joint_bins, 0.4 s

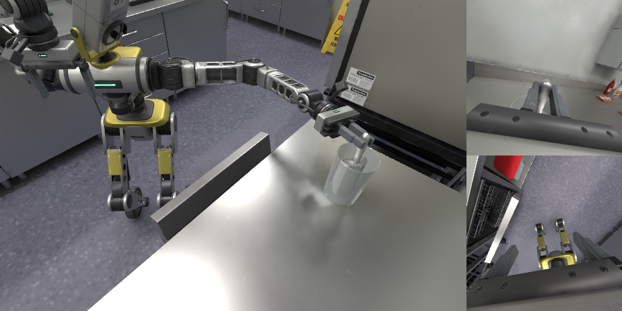R joints 153 4 -112 71 -27 99 -120, 341 18 1181, 0 0 -100, 0 -100 0, 110. L joints 101 98 -91 73 -88 6 -2, 463 752 1110, 90 43 5, 42 -90 7, 21. Torso joints 309. Camera 930 402 1558, -69 4 -72, 4 100 1

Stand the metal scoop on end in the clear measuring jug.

128 128 128 127 128 128 128 255 127 129 120 128 140 120 118 0 128
